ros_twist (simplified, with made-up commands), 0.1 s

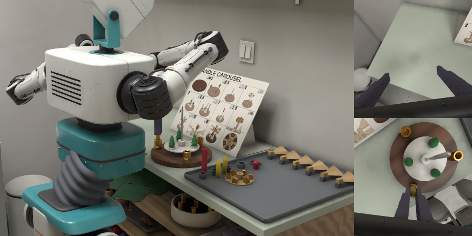R 363 121 89, 0 -1 -100, -71 -70 1, 14. L 371 474 159, 47 17 -87, 34 -94 0, 128. Base. Camera -683 -1168 618, 64 72 -28, 75 -66 2

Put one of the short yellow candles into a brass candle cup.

right_twist: {linear: {x: -0.003, y: 0.000, z: -0.035}, angular: {x: 0.00, y: 0.00, z: 0.00}}
right_gripper: {position: 0.004}
left_twist: {linear: {x: 0.000, y: 0.000, z: 0.000}, angular: {x: 0.00, y: 0.00, z: 0.00}}
left_gripper: {position: 0.128}
cmd_vel: {linear: {x: 0.000, y: 0.000}, angular: {z: 0.00}}
